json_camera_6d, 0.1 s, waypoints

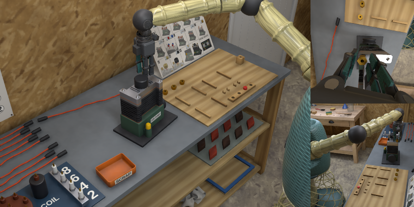R -43 -143 1736, 1 79 62, 60 49 -64, 34. Camera 1197, -1 -79 -62
{"arm": {"position": [-0.043, -0.143, 1.736], "rotation": [0.802, -0.377, 0.463, 0.597, 0.488, -0.636], "gripper": 0.034}}

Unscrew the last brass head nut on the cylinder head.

{"arm": {"position": [-0.043, -0.143, 1.735], "rotation": [0.925, -0.244, 0.290, 0.379, 0.568, -0.731], "gripper": 0.034}}
